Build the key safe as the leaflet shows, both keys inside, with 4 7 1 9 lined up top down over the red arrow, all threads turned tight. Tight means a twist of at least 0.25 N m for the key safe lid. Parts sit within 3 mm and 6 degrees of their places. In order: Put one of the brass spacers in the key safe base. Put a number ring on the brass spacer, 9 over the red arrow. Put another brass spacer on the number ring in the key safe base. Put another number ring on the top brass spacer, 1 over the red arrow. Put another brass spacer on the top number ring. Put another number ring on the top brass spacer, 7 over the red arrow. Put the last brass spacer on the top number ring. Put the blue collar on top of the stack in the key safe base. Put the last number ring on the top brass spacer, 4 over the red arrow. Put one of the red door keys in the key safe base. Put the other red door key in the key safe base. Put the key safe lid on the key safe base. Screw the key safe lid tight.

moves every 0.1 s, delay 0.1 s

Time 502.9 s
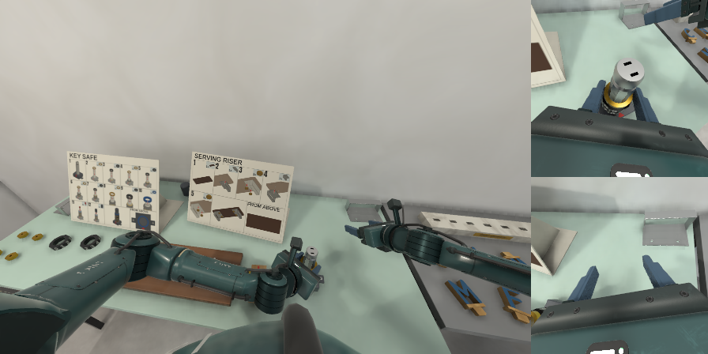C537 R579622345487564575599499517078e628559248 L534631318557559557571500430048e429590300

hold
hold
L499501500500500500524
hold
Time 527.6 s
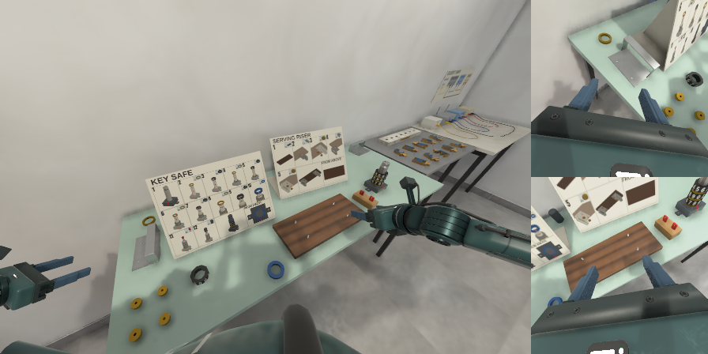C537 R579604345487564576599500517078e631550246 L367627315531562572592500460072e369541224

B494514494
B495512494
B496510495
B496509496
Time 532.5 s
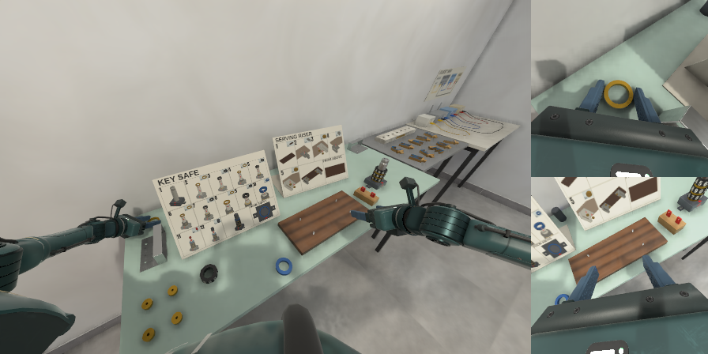C537 R579604345487564575599500517078e630550246 L380652377532561572591500459049e385572283

L500500500500500500490
L500500500500500500490
L500500500500500500490
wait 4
R493504498500499500500 L500495500
R485509496500498500500 L500489499500499500500
R473515492500496500500 L501479496500496500500
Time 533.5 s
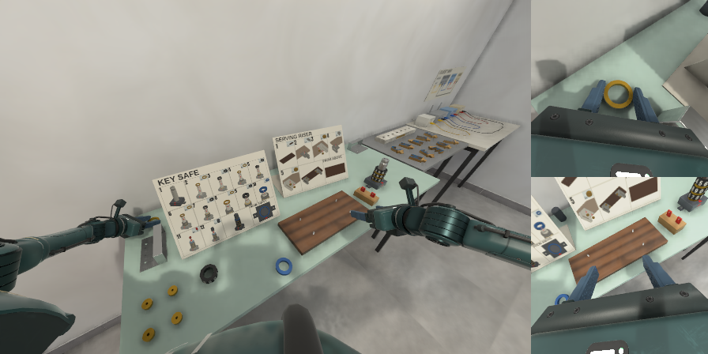C537 R578604345486564575598500518078e630551246 L380652377532561572591500459049e384571282

R463521489499494500500 L504470492500493500500
R456525487499493500500 L506464486499489500500
R456526487499493500500 L507462482499486500500
R462522489499494500500 L507466483500487500500
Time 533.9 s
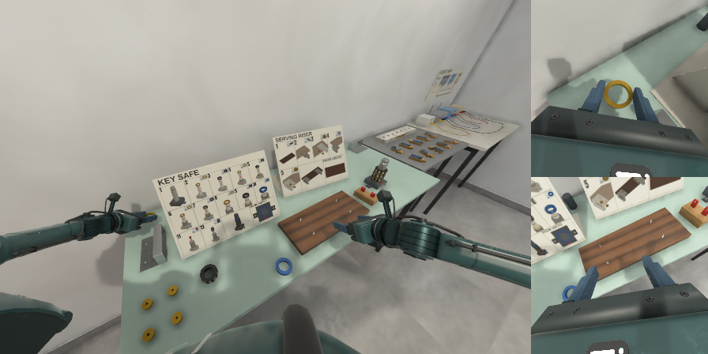C537 R563613341480565573597500526078e627557252 L381640373523562575595500470049e374559274

R467518490500495500500 L507471485500489500500
R469518491500495500500 L507473486499489500500
R464521490499494500500 L507471484499487499500
R458525488499494500500 L507471481499485500500
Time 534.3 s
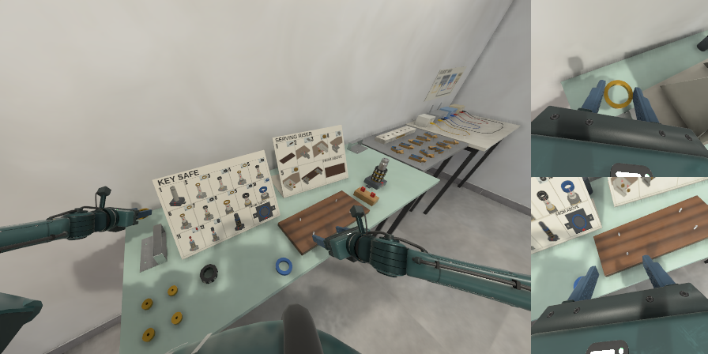C537 R548622336475566571594500534078e622565258 L384626366508563578599500489049e369546264

R455526486499493500500 L505483483499484500500
R454526486499493500500 L503497489499485500500
R457525488499493499500 L500508496499489500500
R459524487499493500500 L500512499500493500500
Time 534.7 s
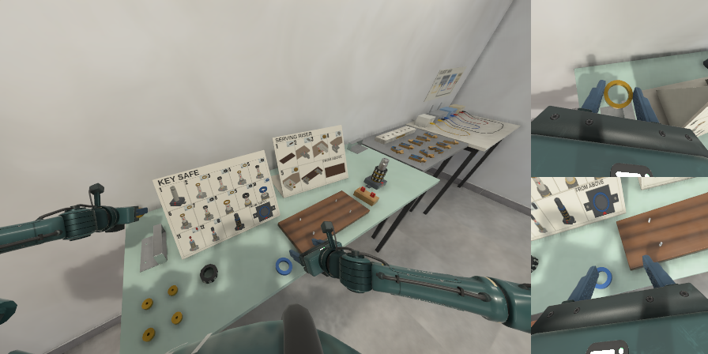C537 R528634331468567567590500543078e612576266 L386619359491564576599500512049e367543258

R468518490500495500500 L500509500
R480511494500497500500 L500503500500499500500
R490506497
hold
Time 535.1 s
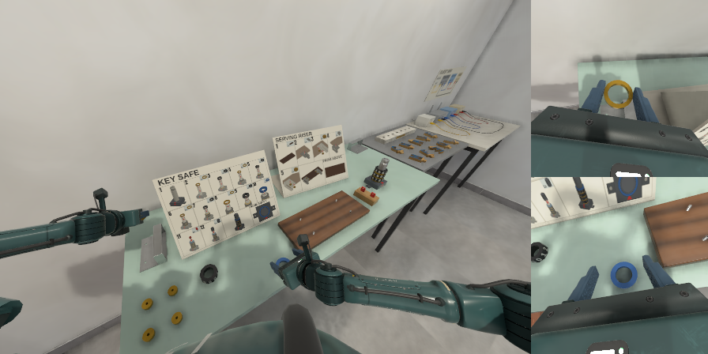C537 R514642327463568564587500550078e602584270 L386623358486564575598500519049e368544261

hold
hold
hold
R502505501
R504511502
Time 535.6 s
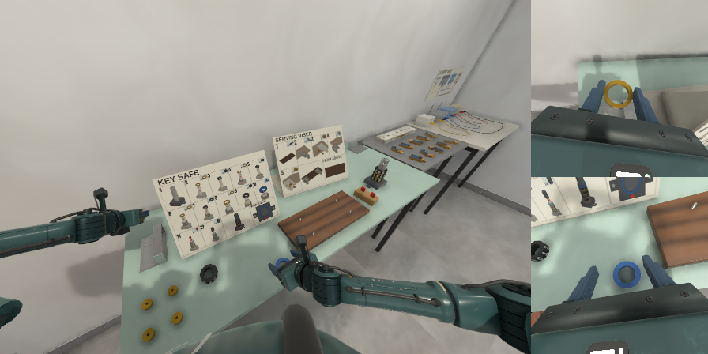C537 R514642327463568564587500550078e602584270 L386622359486564575598500519049e368544261

R504518502
R502520501
R501517500
R500512499
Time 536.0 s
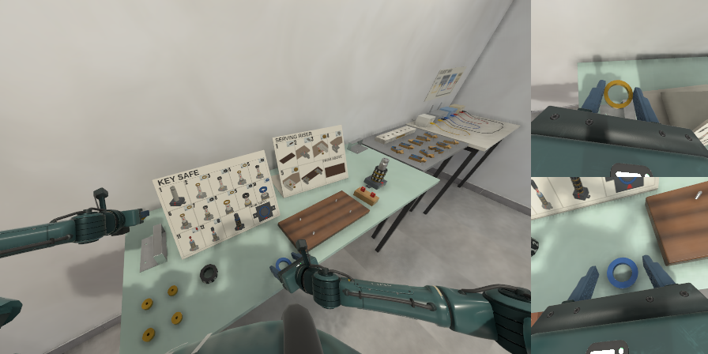C537 R515649328463568564587500550078e601586268 L386622359486564575598500519049e368544261

R500506500
hold
hold
R501501500500500499460
R501501500500500499460
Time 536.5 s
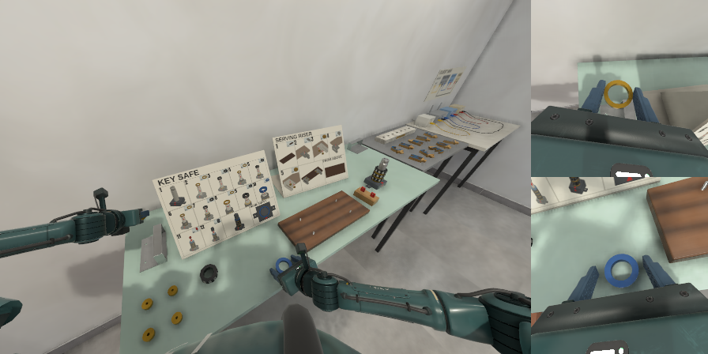C537 R515652328463567564587500550078e600588268 L386622359486564575598500519049e368544261

R500501500500500499460
R502501501500500500460
R502501501500500500460
R501501501500500499490
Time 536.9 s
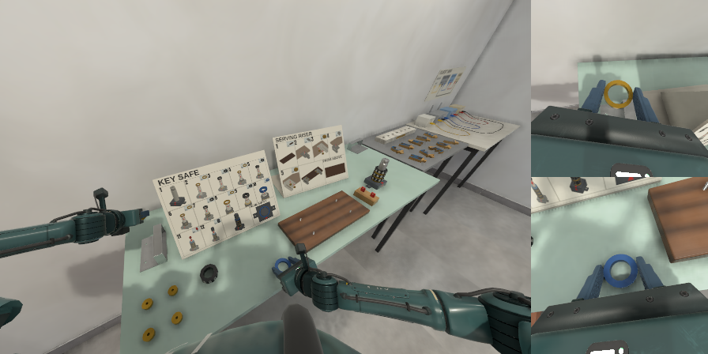C537 R515652328463568563586500551057e600588268 L386622359486564575598500519049e368544261

R500501500500500499490
R500501500500500500490
hold
hold
hold
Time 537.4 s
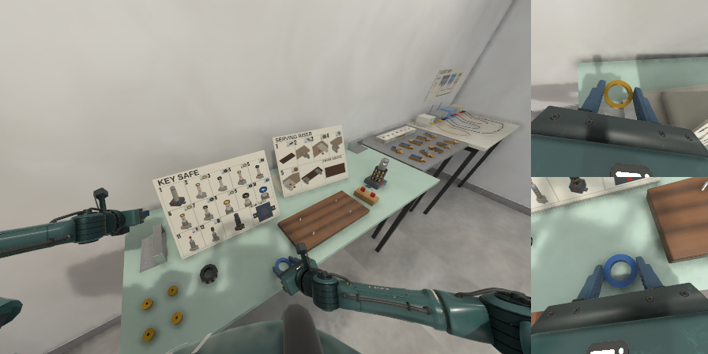C537 R515652328463568564586500551057e600588268 L386622359486564575598500519049e368544261

hold
R501496500 L501496493
R502490501500501500500 L503492485
R508480502500502500500 L508486474
R517473504500503500500 L514483468500502500500
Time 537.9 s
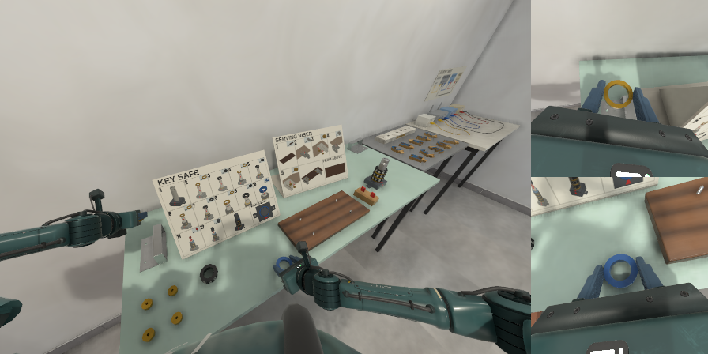C537 R516649328463568564587500550057e601587268 L387620354486564575598500519049e367544257

R528469505501505500500 L527485472500505500500
R536467507501506500500 L540489482500508500500
R541467508501507500500 L550494491500510500500
R541467508500507500500 L555497496500511500500
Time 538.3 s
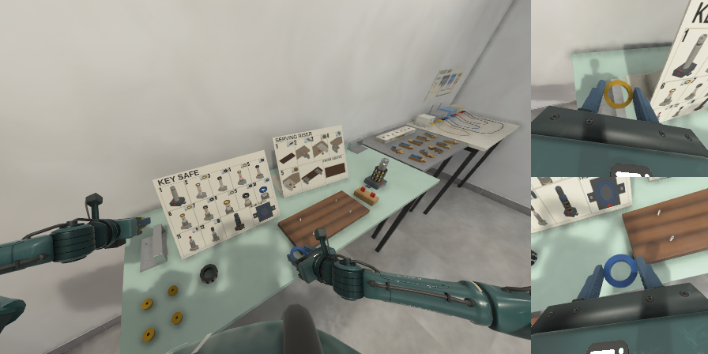C537 R529635330469567567590500543057e610578266 L401614343492564576599500510049e366541249

R540467508500507500500 L557497498501512500500
R540467508501507500500 L558497498501513499500
R541467508501507500500 L558497498500513499500
R541468507500507500500 L558497497500512500500
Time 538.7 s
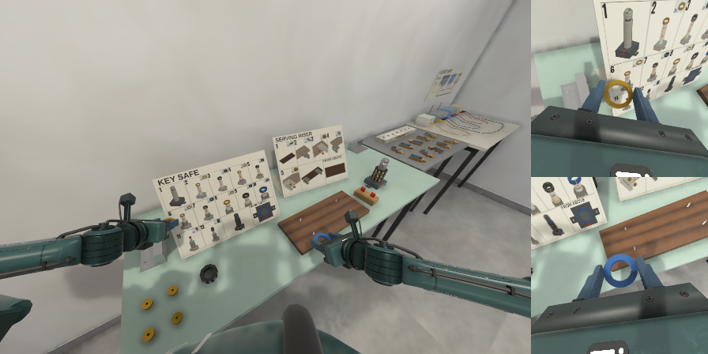C537 R547621333476566571594500533057e621566259 L426613342507564577600499492049e367544258

R541468507500507500500 L558497497500512500500
R541468508501507500500 L557497497500512499500e516508539
R541467508501507500500 L557497497500512499500
R540468507501507500500 L556496498501512499500
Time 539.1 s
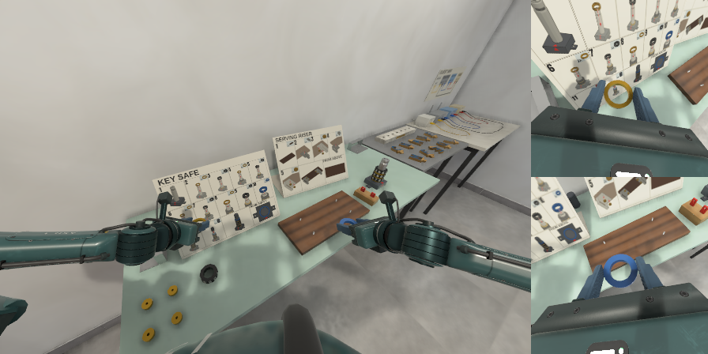C537 R565606336483566573597500523057e629555249 L451611340521564574597499474049e373548274

R541467507500508500500 L558497496500512499500
R542467507500508500500 L557497496500512500500
R541467508501507500500 L557497497500512500500
R541468507501507499500 L557497497500512499500
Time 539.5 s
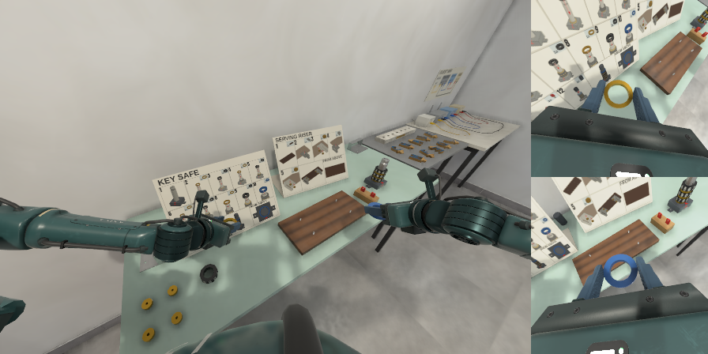C537 R583592339491565575599500512057e632547239 L476610339534563570590500457049e384552291

R540468507500507499500 L558496496501513499500e538504533
R536472506500506500500 L556496496501512499500e540502530
R527478505501505500500 L556496496500512500500
R517486503 L556496496500512500500
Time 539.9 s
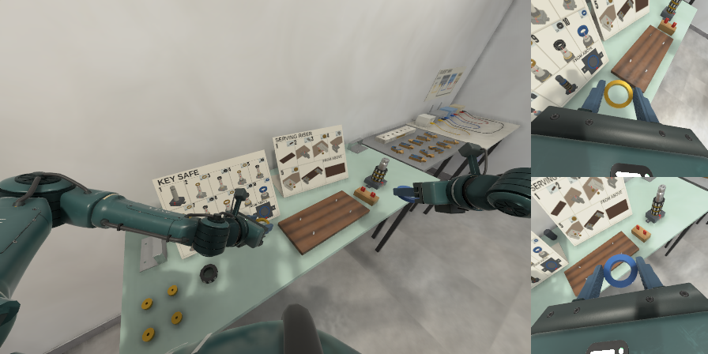C537 R599578341498565576600500502057e633543233 L501609337546563563581499441049e401554306

R508494501500502500500 L557496496500512499500
R502498500 L556497495500512499500
L556496495500513500500
L556496495501513500500
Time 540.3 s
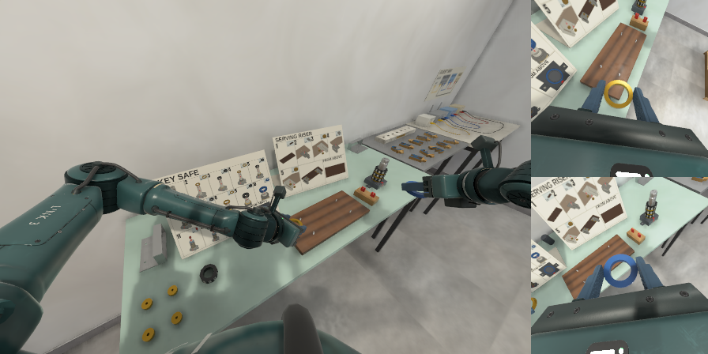C537 R602576342500564576600500500057e633542232 L526607335557563553568499427049e420555315

L557496495501512499500
L555496496500512499500
L555496496500512499500
L555497495500512499500
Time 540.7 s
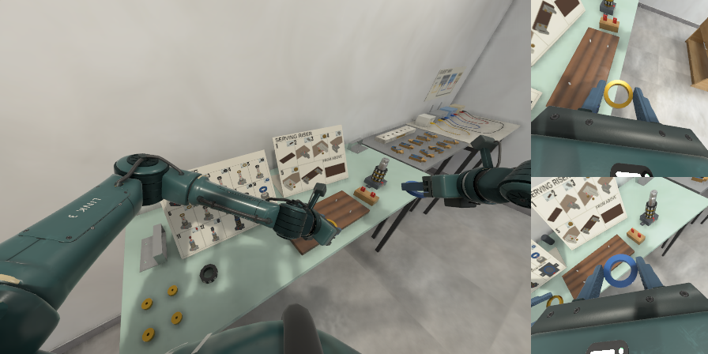C537 R602576342500564576600500500057e633542232 L551606333566562542554500416048e440553319

L554497495501512500500
L549497496501511500500
L537497497500508499500
L523498499500505499500
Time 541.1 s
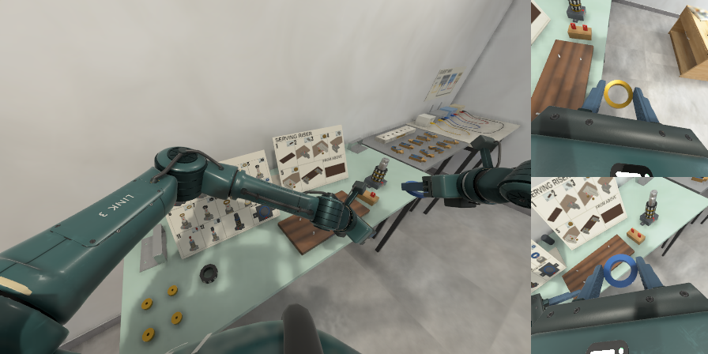C537 R602576342500564576600500500057e633542232 L573604330573562531539500408048e460549318

L510499500
L502500500500501500500
hold
hold
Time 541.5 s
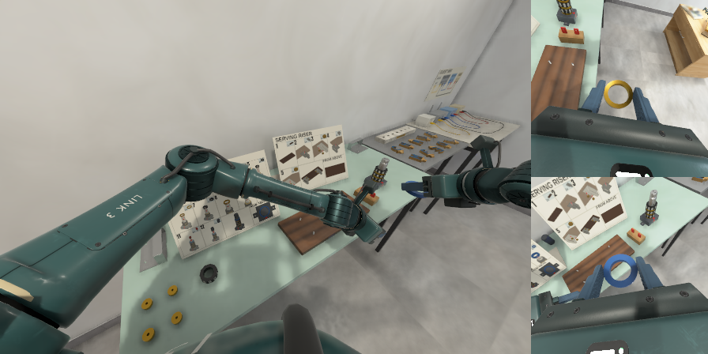C537 R602576342500564576600500500057e633542232 L578604330574561528535500406048e466547316

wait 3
B501498501
B501496502
B502494503
B503492505
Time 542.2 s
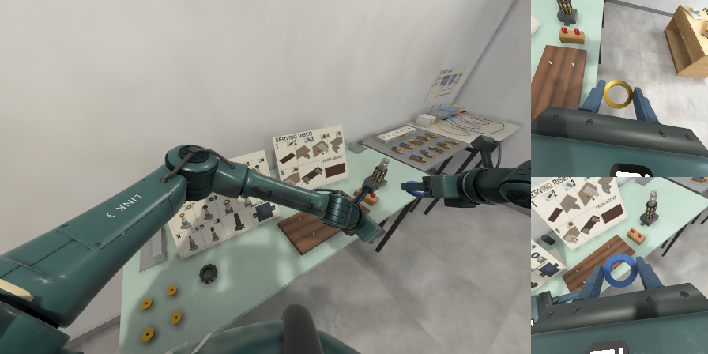C537 R602576342500564576600500500057e634542232 L578604330574561528535500407048e466547316

B503490506
B504488507
R500500500 B504486508
B505484509
